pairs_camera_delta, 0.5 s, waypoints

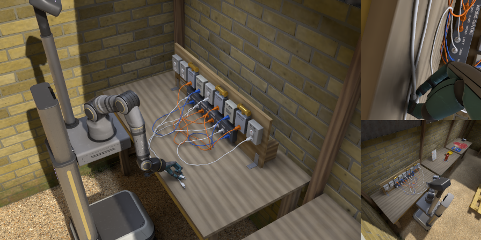R 1 281 1727, 69 72 12, 46 -56 69, 4, tips 12 26 104, 13 48 106, 6 37 61. Base. Camera 1318, -1 -78 -63

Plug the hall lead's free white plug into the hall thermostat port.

position x=+1 y=-5 z=-5 grip=-4 thumb thumb_x=+1 thumb_y=+13 thumb_z=-4 index index_x=+2 index_y=-13 index_z=-4 middle middle_x=+0 middle_y=+0 middle_z=-4 | base forward=+0 left=+0 turn_left=+0.0
